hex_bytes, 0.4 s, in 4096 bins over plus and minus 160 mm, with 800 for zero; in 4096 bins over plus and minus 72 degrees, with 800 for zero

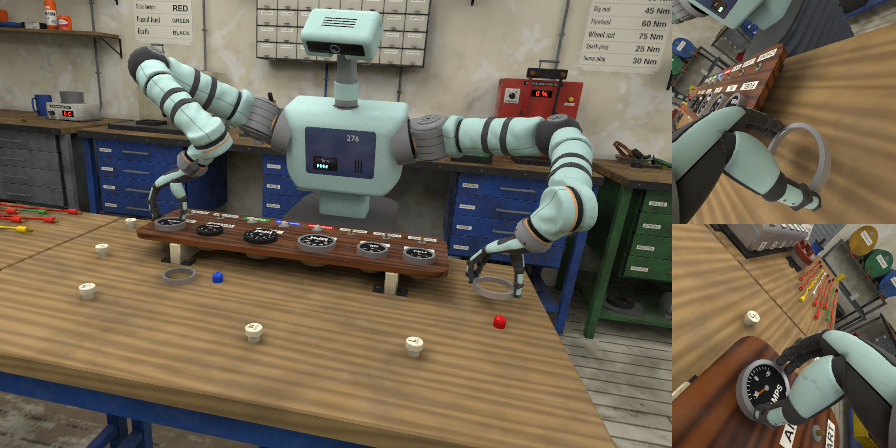R -353 304 952, 0 100 0, -98 0 22, 48, tips 13 8 105, 20 69 106, 5 69 106. L 327 353 780, 0 100 0, 74 0 -67, 74, tips 13 2 105, 20 -85 105, 5 -84 105. Base. Camera 390, 2 30 95, 100 -6 0

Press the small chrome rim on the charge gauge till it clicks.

80C8108E58008008006C680080D8017FE7EF80180080080080A8007FE80080080043C8008008007F4803800800800800800800800
